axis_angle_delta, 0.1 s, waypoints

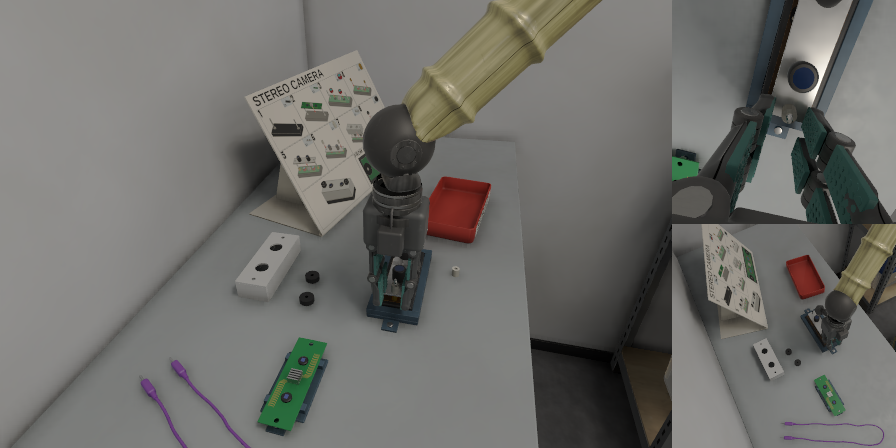R 776 -46 60, 0 0 -100, -99 -17 0, 28. Camera 609 433 498, 40 -74 -54, -89 -45 -5

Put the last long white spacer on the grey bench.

position: 0.0 0.0 -0.1; rotation: -0.48 0.74 0.47 0.3; gripper: 0.9
